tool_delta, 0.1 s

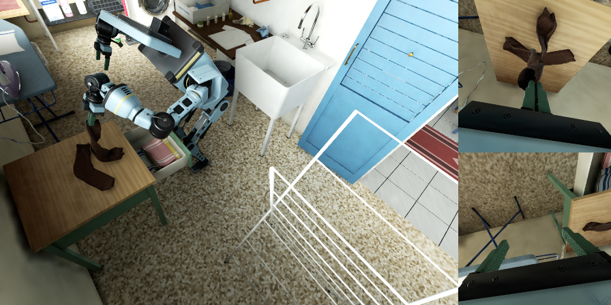R -673 844 1214, -32 91 -26, 63 0 -78, 110. L -557 820 720, -36 88 -30, 65 0 -76, 2. Base. Camera 1806, 8 81 59, 100 -10 0

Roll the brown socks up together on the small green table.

R500500500 L488506480501496501501
